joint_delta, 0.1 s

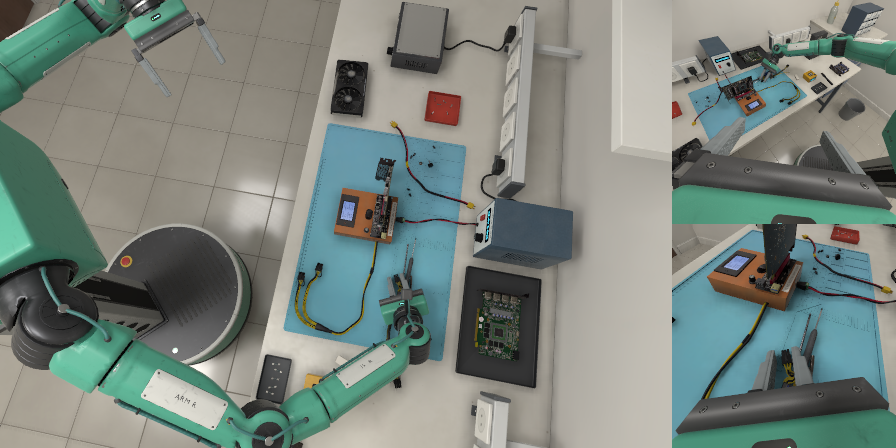R joints 46 59 -59 59 -50 60 -103, 664 -491 20, 37 68 -63, 92 -33 19, 23. L joints 67 29 -34 116 -83 87 -10, 495 33 436, 3 -78 -63, -100 -2 -3, 110. Torso joints 660. Camera 446 -531 1116, 15 23 -96, 83 -56 0

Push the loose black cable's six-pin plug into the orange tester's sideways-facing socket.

R494509500521500490508500 L500500500501500500500500
